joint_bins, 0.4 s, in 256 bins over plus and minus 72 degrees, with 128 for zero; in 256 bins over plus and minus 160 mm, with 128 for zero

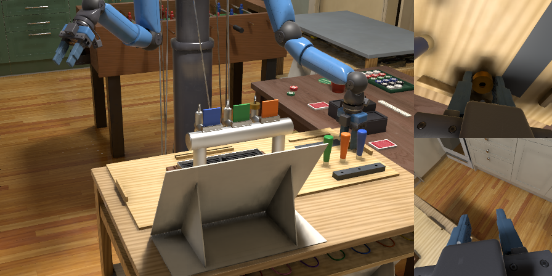R joints 44 -12 139 7 -78 -7, 392 -478 342, 63 -44 -64, -58 -82 0, 42. L joints 33 20 57 0 -77 -96, 462 468 24, 0 0 -100, -88 -47 1, 34. Torso joints 840. Base. Camera 2126 -322 838, -90 15 -41, 17 99 1

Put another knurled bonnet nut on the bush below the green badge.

128 128 128 128 128 128 113 128 128 130 128 127 128 0 128 128 128 128
